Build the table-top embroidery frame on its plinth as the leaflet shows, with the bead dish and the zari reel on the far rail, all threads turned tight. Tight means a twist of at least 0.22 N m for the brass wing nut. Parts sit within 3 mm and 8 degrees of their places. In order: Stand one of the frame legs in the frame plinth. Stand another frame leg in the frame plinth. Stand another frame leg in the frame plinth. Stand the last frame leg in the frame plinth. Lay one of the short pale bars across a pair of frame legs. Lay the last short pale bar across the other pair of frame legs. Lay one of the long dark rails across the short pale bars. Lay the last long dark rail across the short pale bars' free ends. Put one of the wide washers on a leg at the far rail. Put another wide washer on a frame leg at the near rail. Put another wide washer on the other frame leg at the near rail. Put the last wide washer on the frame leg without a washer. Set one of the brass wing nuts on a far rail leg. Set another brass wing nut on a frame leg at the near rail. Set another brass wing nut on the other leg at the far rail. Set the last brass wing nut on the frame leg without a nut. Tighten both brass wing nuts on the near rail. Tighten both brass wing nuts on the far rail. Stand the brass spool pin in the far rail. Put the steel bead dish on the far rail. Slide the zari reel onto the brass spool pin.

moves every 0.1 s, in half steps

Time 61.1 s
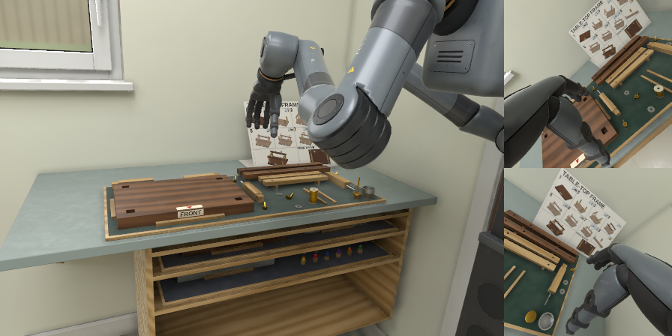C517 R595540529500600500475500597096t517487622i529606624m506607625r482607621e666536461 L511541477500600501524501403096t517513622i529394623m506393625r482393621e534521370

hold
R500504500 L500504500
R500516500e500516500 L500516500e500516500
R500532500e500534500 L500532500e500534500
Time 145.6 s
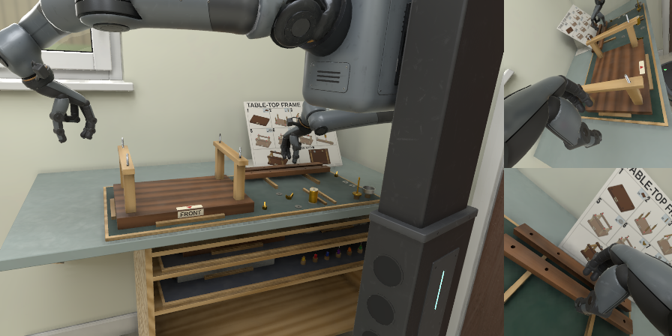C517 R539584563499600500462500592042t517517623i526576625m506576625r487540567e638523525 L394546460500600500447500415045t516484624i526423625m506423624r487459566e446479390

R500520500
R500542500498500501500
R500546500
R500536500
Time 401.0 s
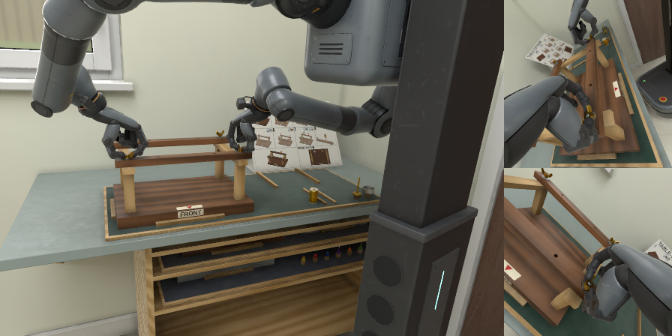C517 R495561487498600503446496584003t513532608i525558608m506545563r486543556e591535498 L425560461503600504425505434004t520468607i525441609m506455563r486457557e448471385

Rt508515493i499490495 L506500498500508500500t498487495i499512493
hold
hold
R503500503500510500500 L504502498500510500500
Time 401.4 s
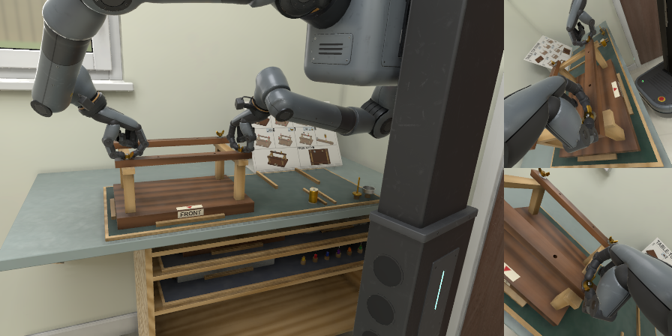C517 R495561487498600503448496585003t513532608i525558608m506545563r486543556e591535497 L425560461503600504424505435004t520468607i525441609m506455563r486457557e448472386

R503500501500518500500t509514493i499491495 L504502498500518500500
R503500501500520500500 L506500498500520500500
R503500503500518500500i499491496 L505500496498520501500t497487494
R503500503500512500500 Li499513493
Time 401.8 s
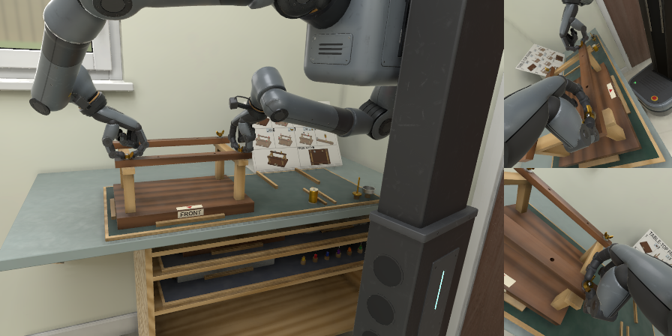C517 R494561487498600503457496590003t511532608i525557608m506545563r486543556e589536493 L425560461503600503417505444004t521468607i525441609m506455563r486457557e447473388

Rt511513494 L505500496500508500500
R505500502500504500500i499492496 Lt496486494
Rt510512494
Rt510512495i499493497
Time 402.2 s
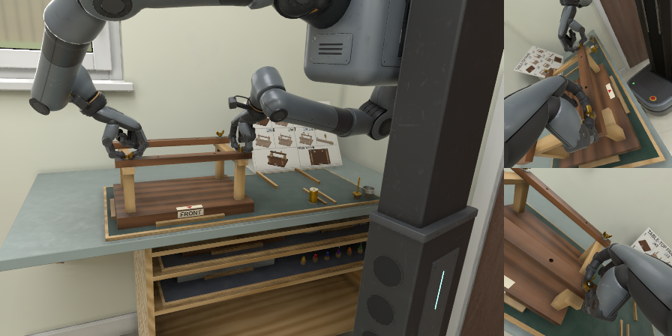C517 R494561487498600503459496591003t512532608i525557609m506545563r486543556e589536493 L425560461504600503416505446004t520468607i525441609m506455563r486457557e447473389

R503500501500510500500
R504500500500516500500t509511495
R504500500500518500500
R504500500499518498500
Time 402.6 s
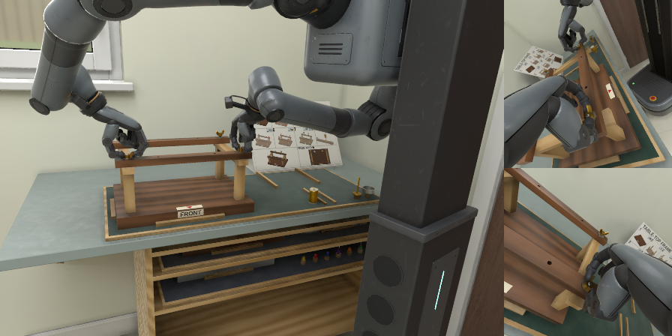C517 R494561487498600503468496595002t511532608i525557609m506545563r486543556e587536490 L425560461504600503416505446004t520468607i525441609m506455563r486457557e447473389

Rt510510496
R504500500502506499500i499494497
Rt510509496
Lt496487495i499512493
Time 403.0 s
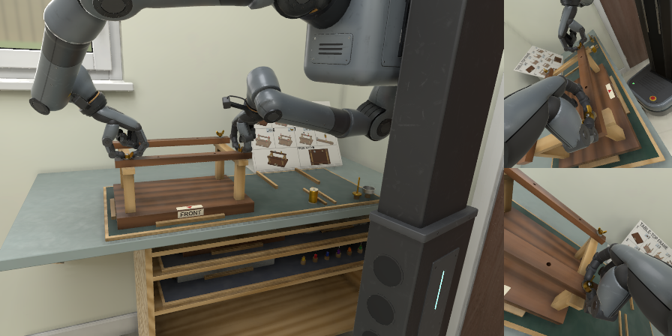C517 R494561487498600504470496595002t510533608i525557609m506545563r486543556e586536489 L425560461504600503416505446004t520468607i525441609m506455563r486457557e447473389

R505500502499500498500t507507497i500496498 L503500497500500500500t498490496i499509495
R503500503499482498500t503502499i500498499e513498525 L503500497500490500500t499497499i500503499
R503500503500462500500t500499500i500501500 L503500497500482500500t500501500i500499500
R503500503500458500500t500499500i500502500 L503500497500480500500t500502500
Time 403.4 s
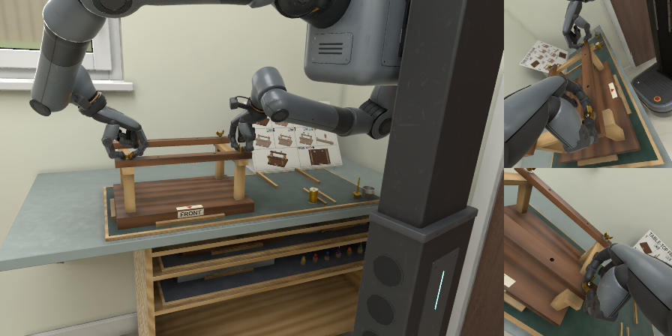C517 R495561487498600504453496588003t511532608i525558609m506545563r486543556e589536494 L425560461504600503421505438005t520469607i525440609m506455563r486457557e448473387

R502498504500462500500t499498500i500503500 L504498498500480500500t500502500i500498500
R501490502500466500500t499497500i500503500 L501492497500476500500t500502500i500498500
R500480500500472500500t501494500i501506500m500500502r500499502 L501482497500474500500t500505501i501493499m500501502r500501502
R502472499500484500500t504495500i501508500m500499506r500499505 L500472500501484502500t499505500i501494500m500501505r500501505
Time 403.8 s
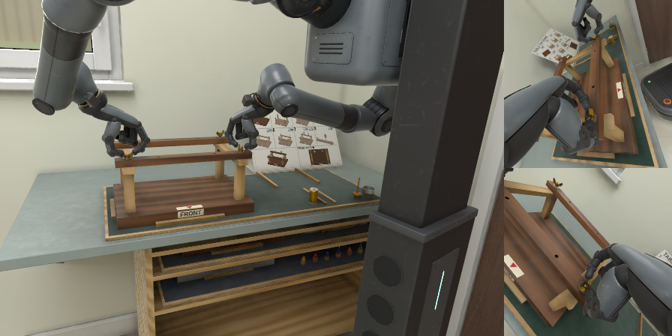C517 R495558488497600504435496576010t511527608i525563609m506545564r487542557e593535501 L425557460503600503433505426012t519473608i526435609m506455564r487458558e449469383

R500468500t505497500i500506501m500500506r500498507e494494511 L498466501t498502500m500500506r500501505
R500480500t504499500m500500506r500498506e492496508 L498478501i500499500m500500506r500501506
R498492501t503500500m500500505r500499505 Lm500500506r500501505
Rm500499505 L500500500m500501505
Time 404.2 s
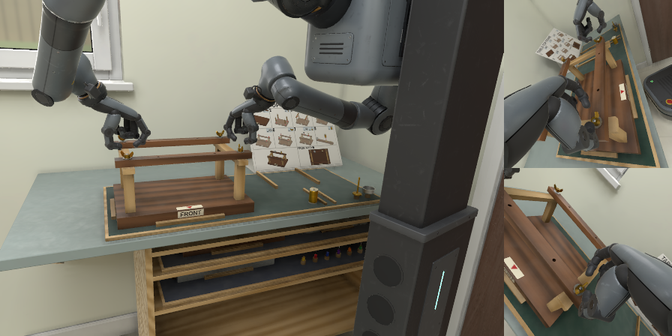C517 R494554488497600503434496575014t516525608i526568609m506544572r487540565e592534502 L425554460503600504433505426014t517474608i526433609m506456573r487460565e450466382

Rr500500502 Lr500500502
R502498499t501500500 L502498499
R502492499 L502492499
R500486500 L500486500
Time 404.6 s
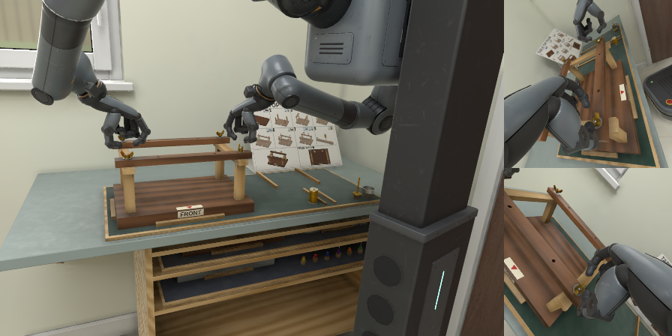C517 R495553487497600503434496575014t517525608i526568610m506544575r487540566e592534502 L425552460503600504433505426013t517474608i526433609m506457574r487459566e450465382

R500490500
R500496500 L501496502
hold
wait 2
R500498500 L500498500
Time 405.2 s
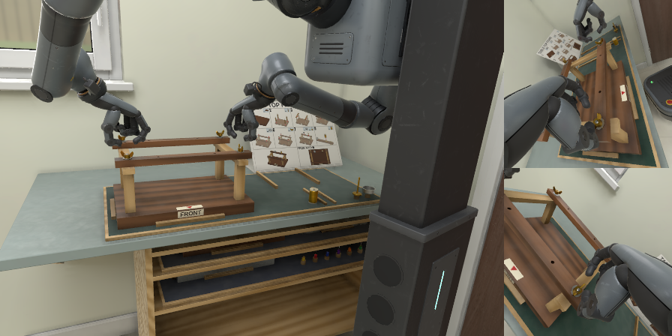C517 R495552488497600503434496575014t517525608i526568610m506544575r487540566e591534502 L425552460503600504433505426013t517474608i526433609m506457574r487459566e450464381

Re496508502 Le501502497
Re494516500 Le503506497
Re491524499 Le503510497
Re489526500 Le504510494
